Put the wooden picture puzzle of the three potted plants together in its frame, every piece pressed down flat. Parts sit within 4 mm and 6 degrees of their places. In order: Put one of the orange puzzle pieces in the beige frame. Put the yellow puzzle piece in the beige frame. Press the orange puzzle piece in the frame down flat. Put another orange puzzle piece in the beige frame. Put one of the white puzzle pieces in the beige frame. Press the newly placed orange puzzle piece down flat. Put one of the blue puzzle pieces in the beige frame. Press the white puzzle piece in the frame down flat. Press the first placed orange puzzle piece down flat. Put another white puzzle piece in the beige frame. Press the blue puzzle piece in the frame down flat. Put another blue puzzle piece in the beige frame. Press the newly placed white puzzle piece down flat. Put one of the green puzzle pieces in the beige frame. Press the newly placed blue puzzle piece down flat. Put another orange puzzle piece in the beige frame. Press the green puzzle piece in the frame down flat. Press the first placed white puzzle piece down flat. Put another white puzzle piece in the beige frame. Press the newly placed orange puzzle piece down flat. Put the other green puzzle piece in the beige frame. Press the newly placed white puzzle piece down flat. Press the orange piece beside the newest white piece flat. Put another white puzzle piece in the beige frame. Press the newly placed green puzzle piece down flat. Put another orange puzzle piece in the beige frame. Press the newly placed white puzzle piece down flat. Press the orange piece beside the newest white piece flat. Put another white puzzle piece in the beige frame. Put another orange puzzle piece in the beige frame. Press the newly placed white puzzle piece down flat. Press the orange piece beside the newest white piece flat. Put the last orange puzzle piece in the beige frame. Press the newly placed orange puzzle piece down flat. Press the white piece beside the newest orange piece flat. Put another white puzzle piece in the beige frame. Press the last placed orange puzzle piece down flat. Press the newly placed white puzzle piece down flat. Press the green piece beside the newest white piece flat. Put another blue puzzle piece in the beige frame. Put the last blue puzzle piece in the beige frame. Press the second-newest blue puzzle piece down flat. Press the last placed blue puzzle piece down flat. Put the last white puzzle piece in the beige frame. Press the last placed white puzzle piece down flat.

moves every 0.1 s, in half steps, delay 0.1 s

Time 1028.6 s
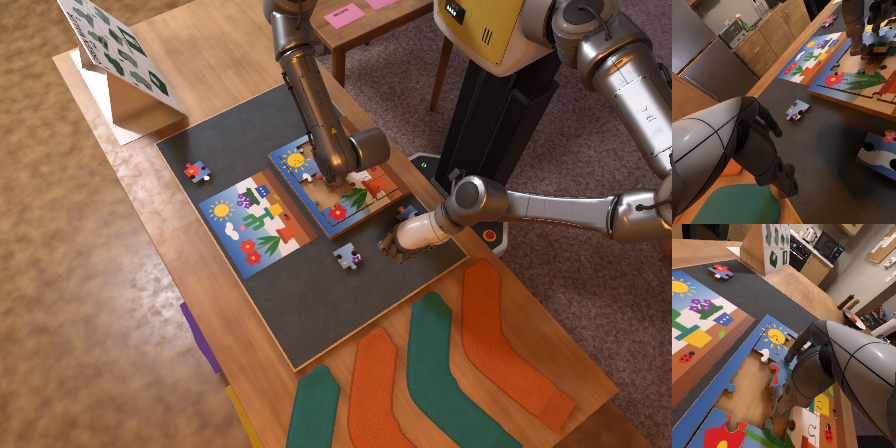C561 R494749424494600500445496584026t515522622i517579624m507549568r489546560e478659468 L537743370500600500598500520030t515481622i516417624m507453580r489457571e629646343

R519506475 L501496497
R508508489
R504508498
R501504502498500501500
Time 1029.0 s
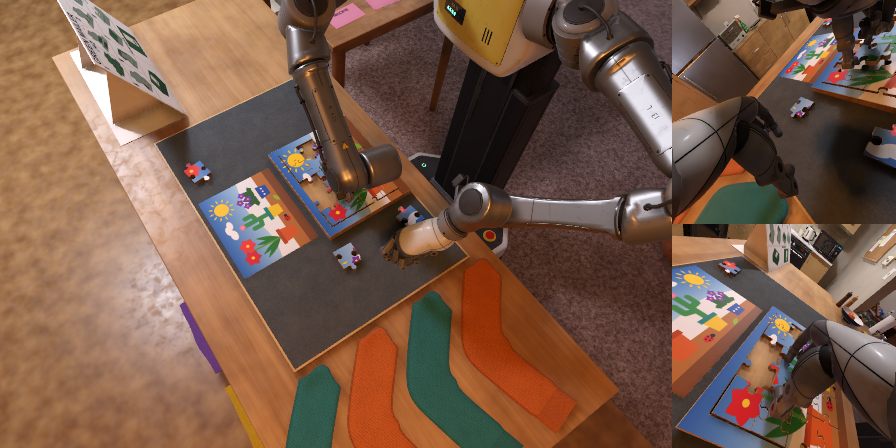C561 R498750417494600500446497584026t515522622i517579624m507549568r489546560e484661462 L537743368500600500598500519030t515481622i516417624m507453580r489457571e630645343

hold
hold
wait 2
R500500504 L500498504
R498500505 L498498505
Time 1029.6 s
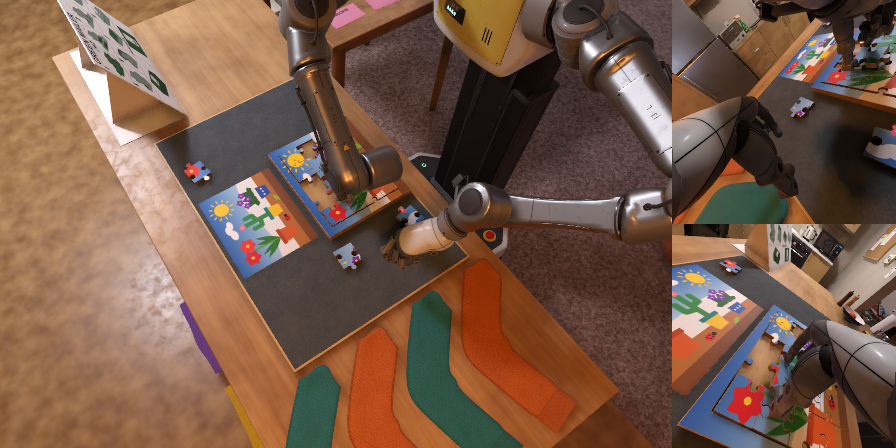C561 R498751417494600499446497584026t515522622i517579624m507549568r489546560e484662462 L537743368500600500598500519030t515481622i516417624m507453580r489457571e630645343

R496498506
R498498505 L500498504
hold
hold
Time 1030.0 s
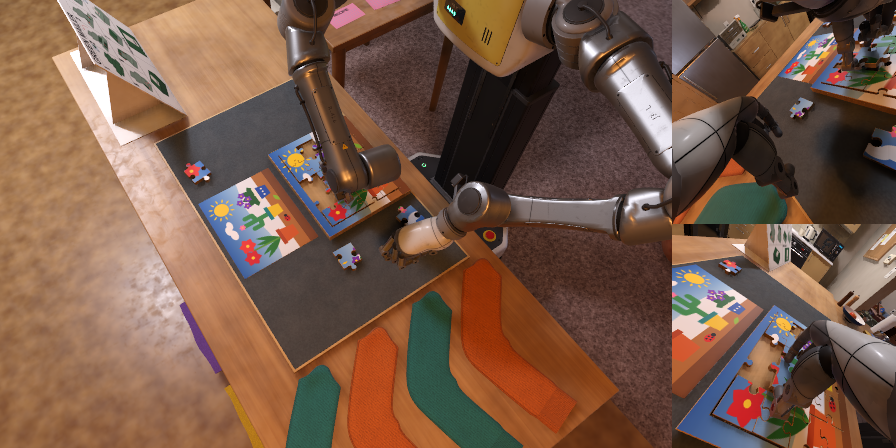C561 R498751418494600499446497584026t515522622i517579624m507549568r489546560e484661462 L537743368500600500598500519030t515481622i516417624m507453580r489457571e630645343

R504498503498502501500
R504500503
R504502503
R502502504
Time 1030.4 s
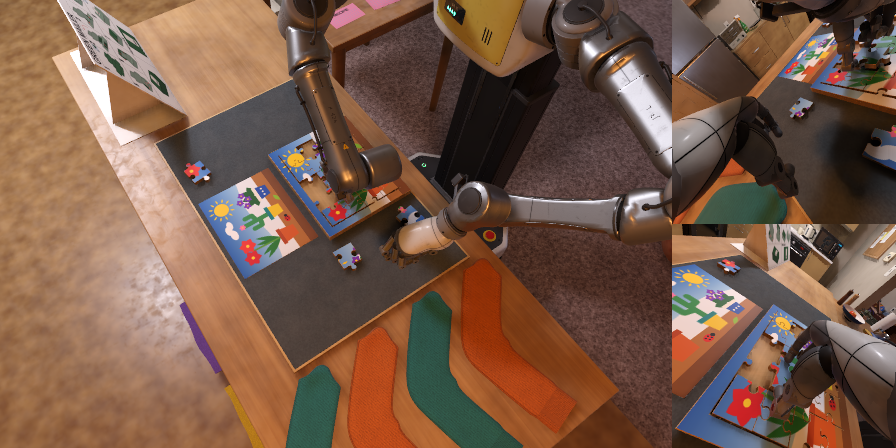C561 R498751417493600499447497585026t515522622i517579624m507549568r489546560e484662462 L537743368500600500598500519030t515481622i516417624m507453580r489457571e630645343

R502504504
R502508504498500501500
R501508502
R499504503
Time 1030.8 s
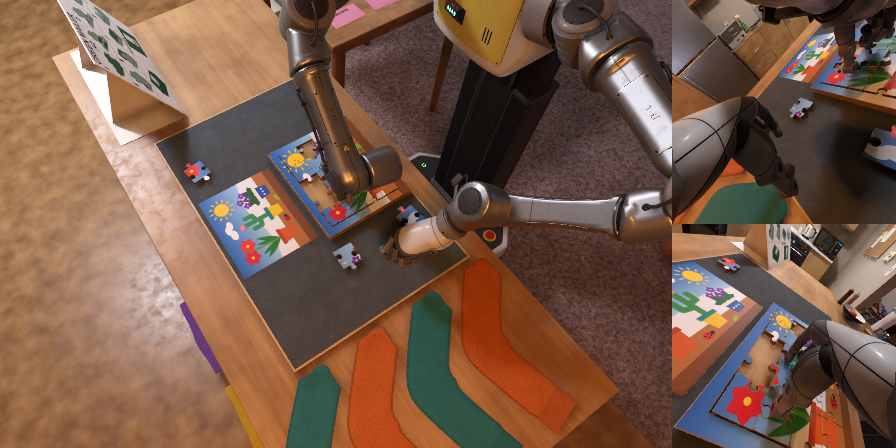C561 R498753418493600499447498585026t515522622i517579624m507549568r489546560e484663462 L537743368500600500598500519030t515481622i516417624m507453580r489457571e630645343

hold
hold
hold
Rt501506499i501493498
Rt500501500i500499500
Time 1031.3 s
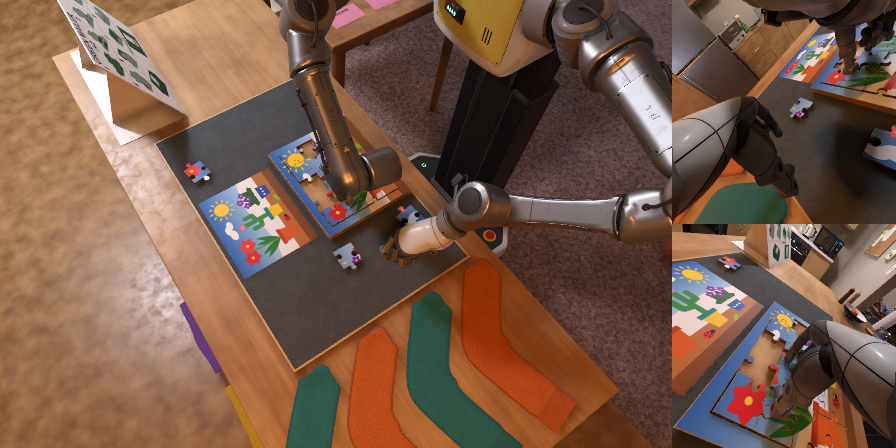C561 R498753418493600498447498585026t515522622i517579624m507549568r489546560e484663462 L537743368500600500598500519030t515481622i516417624m507453580r489457571e630645343

Rt500499500i500501500
hold
Rt500498500i500502500
Rt499497501i499504500m500499505r500498504
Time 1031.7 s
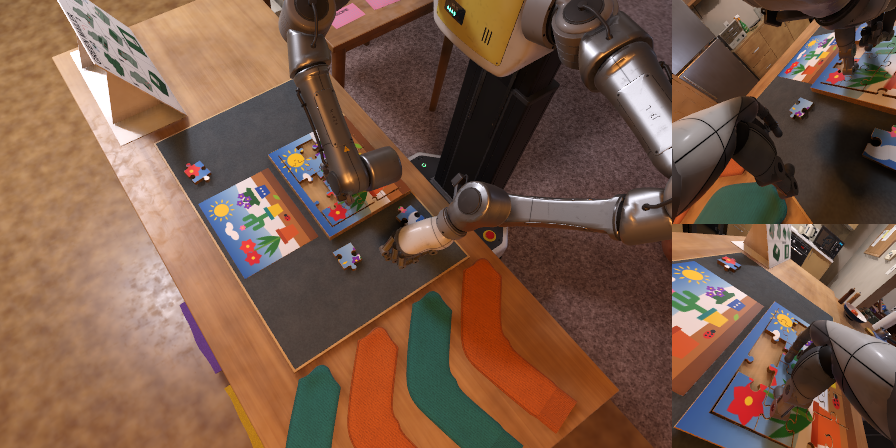C561 R498753418493600498447498585027t515521622i517579624m507549568r489546560e484663462 L537743368500600500598500519030t515481622i516417624m507453580r489457571e630645343

Rt500498500m500499506r500499506
Rm500500506r500499506
R503496501m500500506r500499506
R506490499m500499505r500499505
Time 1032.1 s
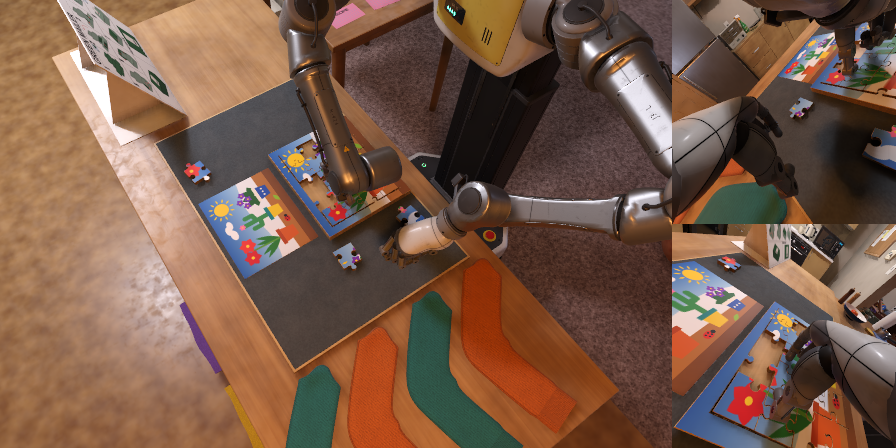C561 R498753418493600498447498585031t514519622i516583624m507548575r489545567e484663462 L537743368500600500598500519030t515481622i516417624m507453580r489457571e630645343

R513488494502500495500m500499504
R524492486504502489500
R526500485504504487500
R520510490
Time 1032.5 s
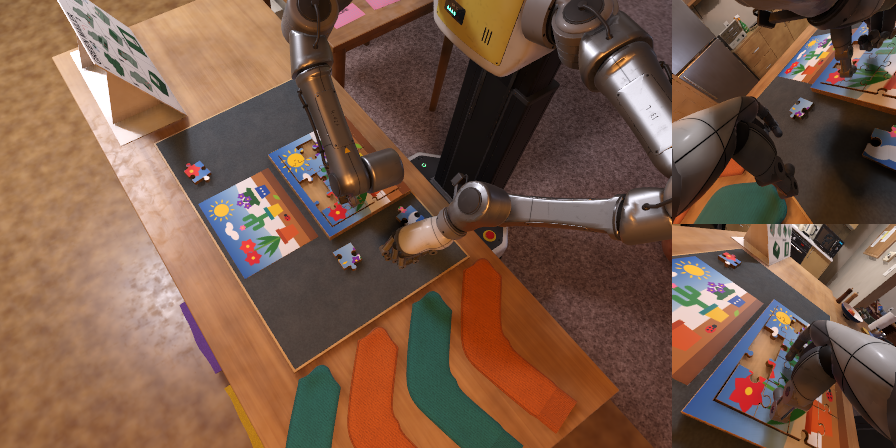C561 R502752415498600500447499585030t514519622i516583624m507547580r489544571e486663461 L537743368500600500598500519030t515481622i516417624m507453580r489457571e630645343

R508514498
R503512501
R502506504
Ri500499500
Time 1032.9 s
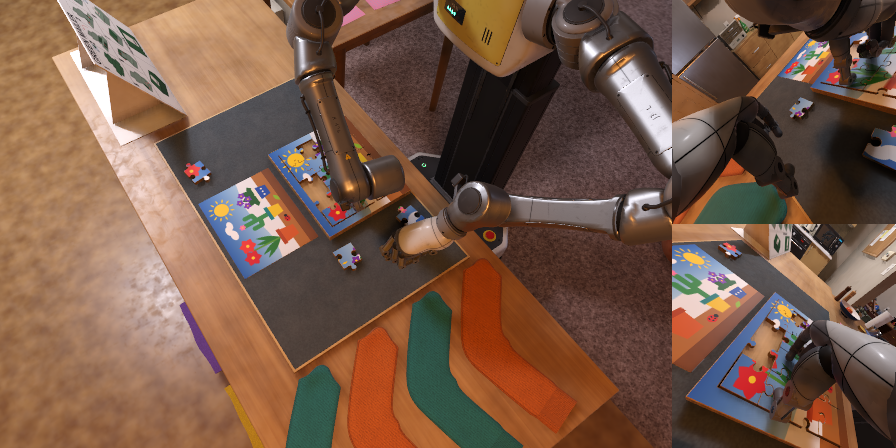C561 R503754414500600501448499585030t514519622i516583624m507547580r489544571e488666460 L537743368500600500598500519030t515481622i516417624m507453580r489457571e630645343

hold
R499502503
hold
R499498503
R501490502
R496482511
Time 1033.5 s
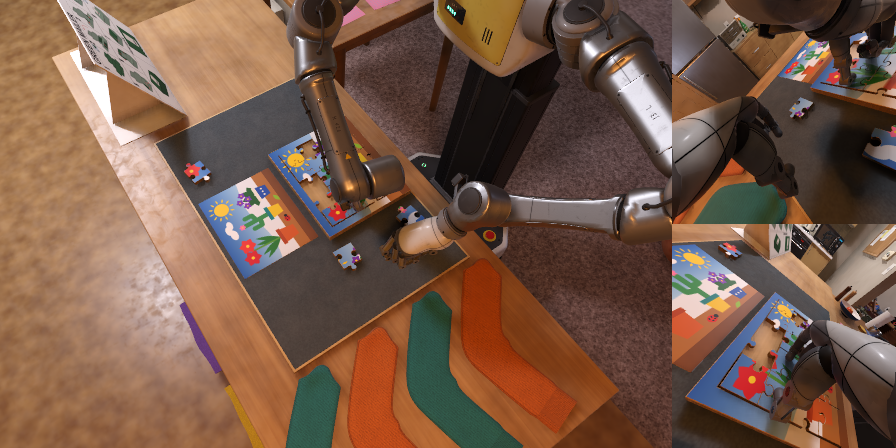C561 R503754414500600501448499585030t514519622i516582624m507547580r489544571e488666460 L537743368500600500598500519030t515481622i516417624m507453580r489457571e630645343

R488478526500502500500
R471482550500504500500 L497500508500496500500
R456490573500508500500 L493504517500490500500
R441494592500510500500 L488514535500478500500
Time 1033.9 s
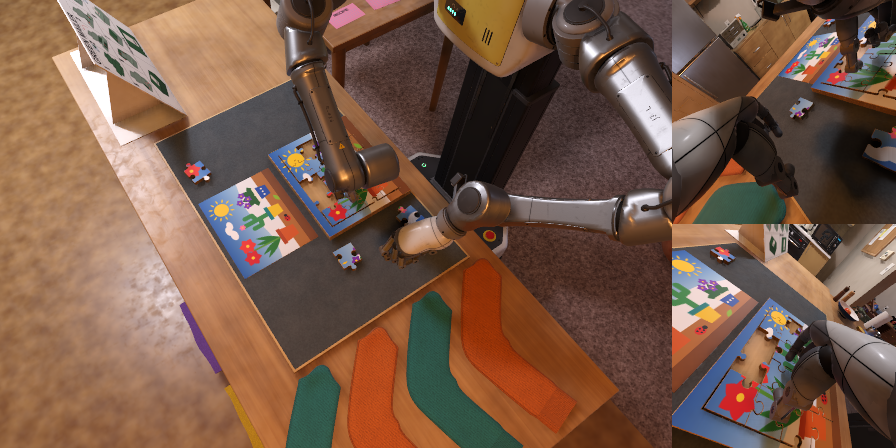C561 R500751420500600500450499586030t514519622i516582624m507547580r489544571e483663463 L536743369500600501598500521030t515481622i516417624m507453580r489457571e629645343

R433492607500512500500 L484522557498466501500
R429490614500512500500 L487526585498458501500e419578494
R429488616502512499500 L496528612497452499500e397602500
R440488599502510499500 L505524607498458501500e402600509
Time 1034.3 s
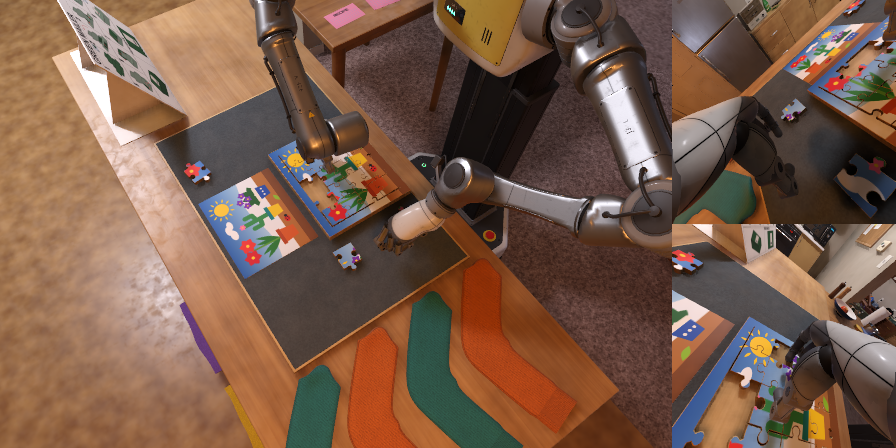C561 R486749441499600499456501590030t514519622i516582624m507547580r489544571e467658480 L534748382500600500590500544030t515481622i516417624m507453580r489457571e620655341

R460490572502508499500 L509514576498472501500e432574512
R474492547502506499500 L511506544497484499500
R480494537 L513504529499490498500
R478494536503504501500 L510502529500490500500
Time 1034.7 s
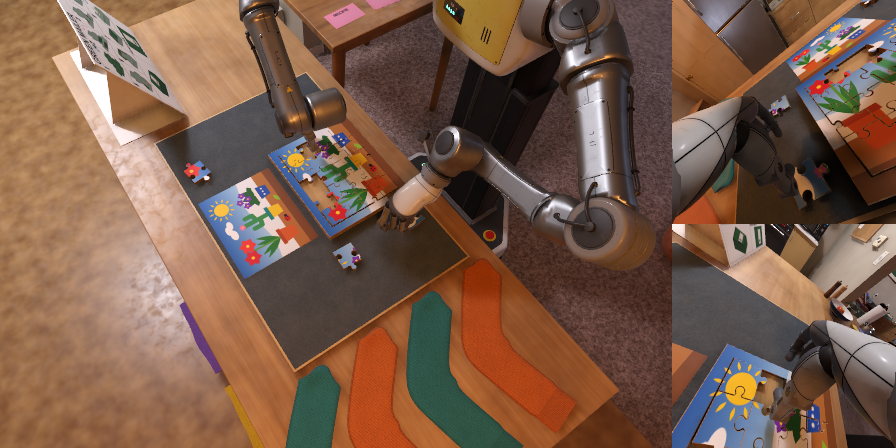C561 R478748455500600499461501592030t514519622i516582624m507547580r489544571e459655495 L535751395499600499580501560030t515481622i516417624m507453580r489457571e606671343

R479496538 L505502538500492500500e508580521
R473494545500506500500 L507504537500492500500e556642546
R458490573500508500500 L521512532499490498500e583664563
R440486599500510500500 L530516525498490501500e571630565
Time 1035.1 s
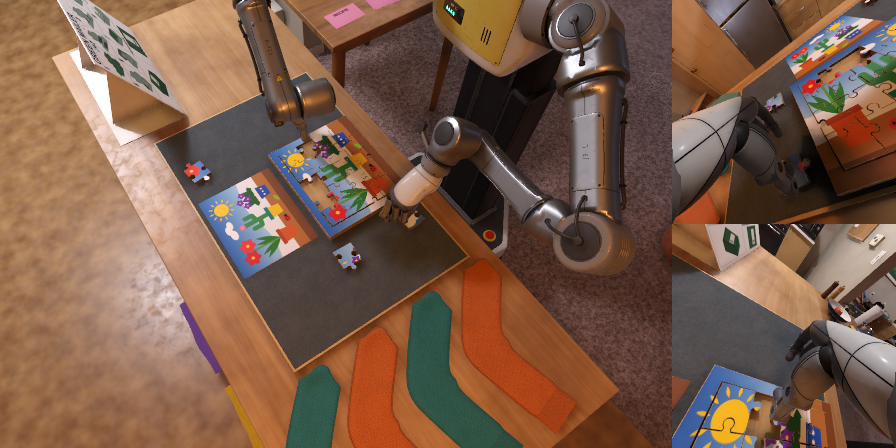C561 R473747463500600500464500593030t514519622i516582624m507547580r489544571e456653502 L536752402500600500576500565030t515481622i516417624m507453580r489457571e608687347

R432486615500512500500 L521516519496494502500e542578544
R433488612500512500500 L507512510e519538524
R441490592500510500500 L499508503e507514510
R455492572502508499500 L500504500500500500500
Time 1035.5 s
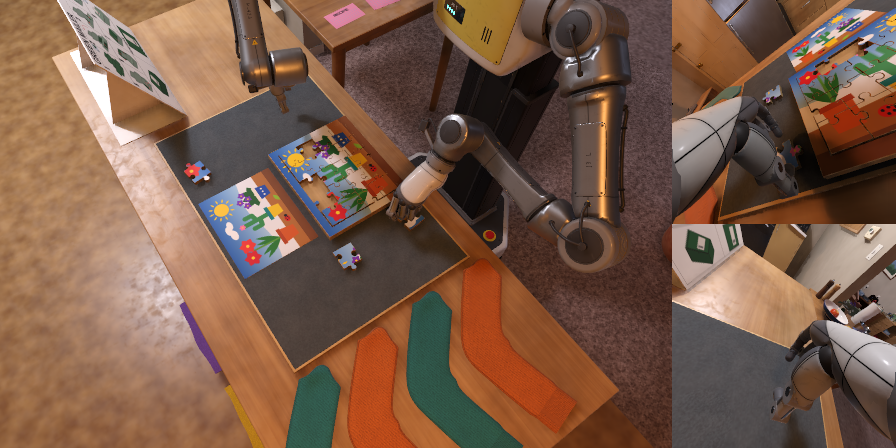C561 R459744485500600499471501596030t514519622i516582624m507547580r489544571e451647524 L540755405499600499574501568030t515481622i516417624m507453580r489457571e619706357

R474492547
R487494527
R495496512
R497496504501502502500
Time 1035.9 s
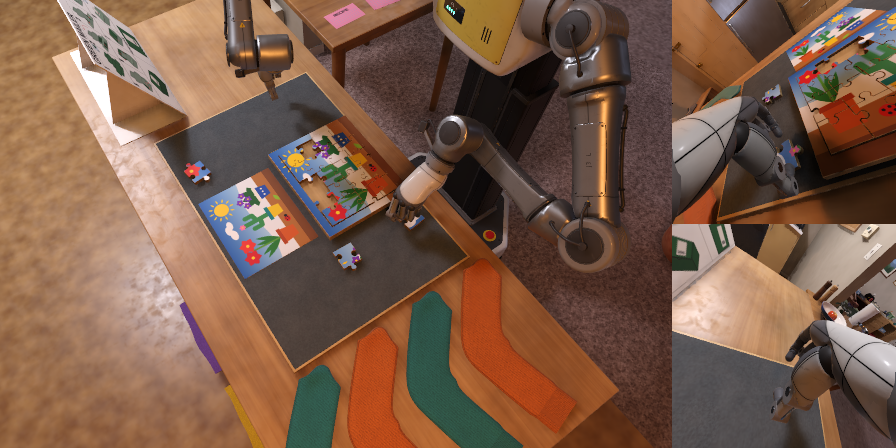C561 R454743493500600500474500596030t514519622i516582624m507547580r489544571e450644535 L540755404500600500574501568030t515481622i516417624m507453580r489457571e619706357

R500498500
hold
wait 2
R504498500
L503498501
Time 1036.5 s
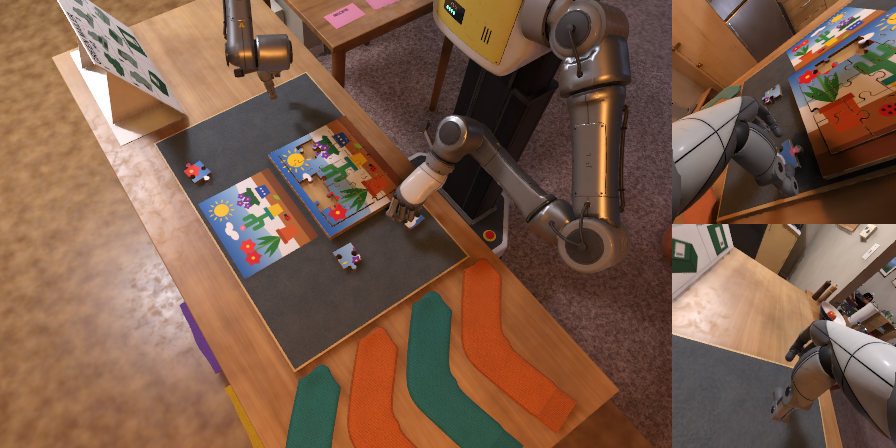C561 R453743493500600500475500597030t514519622i516582624m507547580r489544571e450644535 L540755404500600500574501568030t515481622i516417624m507453580r489457571e619706357

hold
hold
L500500500
L502506499
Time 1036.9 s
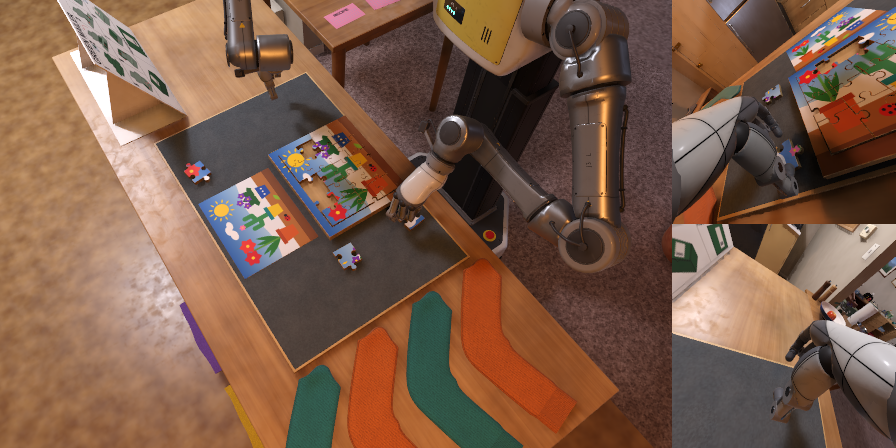C561 R454743493500600500475500597030t514519622i516582624m507547580r489544571e450644535 L540755404499600500574501568030t515481622i516417624m507453580r489457571e619706357

L502514499
L503516501
L501512502
hold
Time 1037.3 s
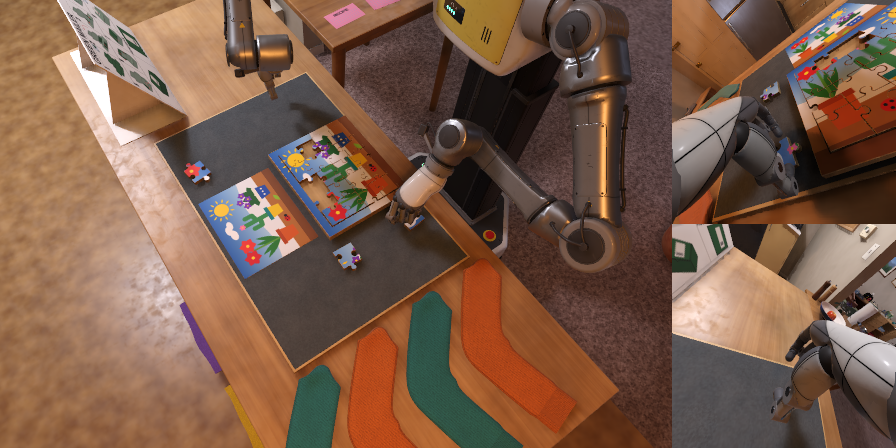C561 R454743493500600500475500597030t514519622i516582624m507547580r489544571e450644535 L540758404500600500574501568030t515481622i516417624m507453580r489457571e620707358

hold
hold
Li501503500
Li501505500
Li501505500
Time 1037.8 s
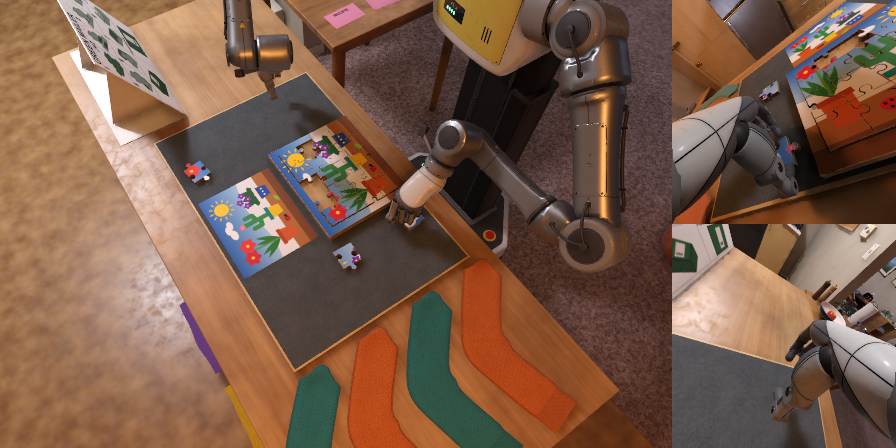C561 R454743493500600500475500597030t514519622i516582624m507547580r489544571e450644535 L540758404500600500574501568029t515481622i516418624m507453580r489457571e620707358

Lt500497500i500502499
Lt500494500i500504499m500500498r500500499
Lt500494499m500500497r500500497
Lt500495499m500500497
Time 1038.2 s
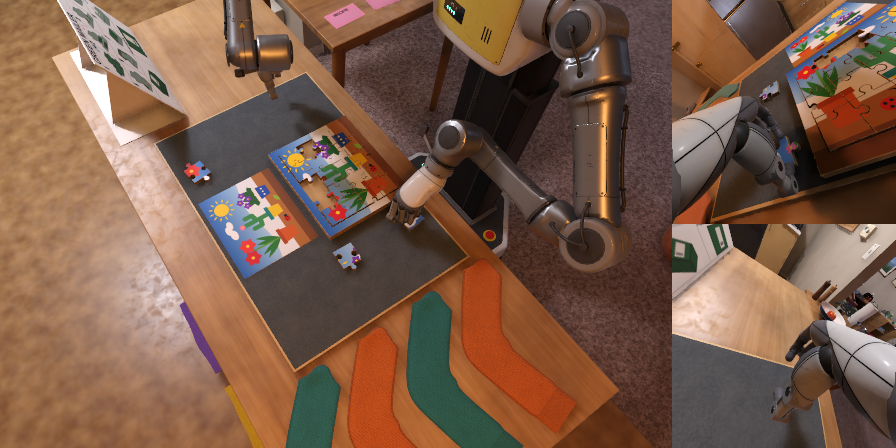C561 R454743493500600500475500597030t514519622i516582624m507547580r489544571e450644535 L540758404499600500574501568026t515480622i517422623m507453579r489457570e620707358

L503496501t500494499i501505499m500500497r500499497
L503490501t500493499i501506498m500500497
L503482501t500493499i501508498m500500497r500499497
L501474502t500492499m500500497e501504502
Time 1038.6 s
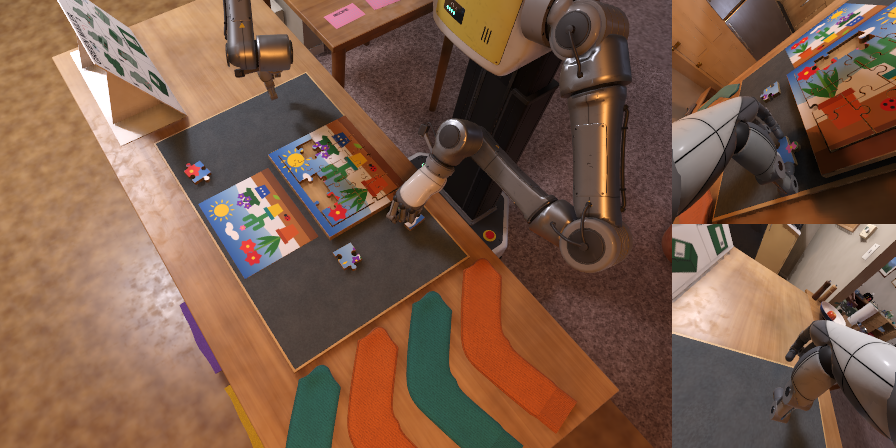C561 R454743493500600500475500597030t514519622i516582624m507547580r489544571e450644535 L540757404499600500574501568026t515479622i517422623m507453575r489456567e620707358

L496468506501502502500t500491498i501509497r500499497e522548536
L496468506t500490498i501510497m500499498e558618603
L504480498498498501500t501489498i502511497m500499498r500499498e557610605
L509494496t501488498m500499498r500499498e531556563
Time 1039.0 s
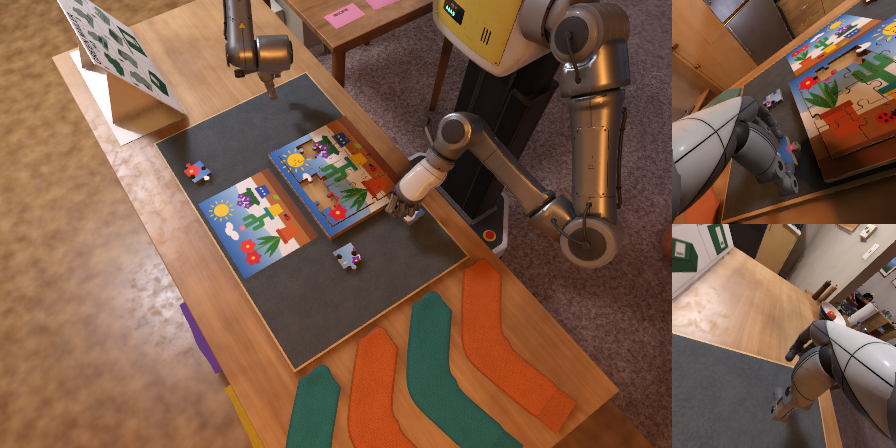C561 R454743493500600500475500597030t514519622i516582624m507547580r489544571e450644535 L539751405499600501574500567026t515479622i517422624m507452572r489455563e626717366

Lt500487497i502513496m500500498
Lt501487497m500500498r500500498
Lt501487497r500500499
L503498501t501487497m500499499
